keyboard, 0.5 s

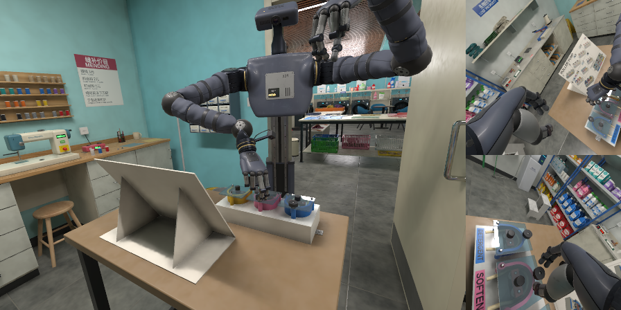R 66 293 636, 0 100 0, 25 0 -97, 37, tips 15 21 124, 24 72 125, 6 73 126, -10 40 66, -22 39 60. L 226 -87 533, 0 100 0, 87 0 50, 25, tips 15 -27 124, 24 -67 125, 6 -66 125, -10 -40 66, -21 -39 59. Base. Camera 415, -2 25 97, 100 7 0

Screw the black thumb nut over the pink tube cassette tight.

R> f4 x7 thumb -1 3 -1 index 0 -4 0 middle 0 -6 0
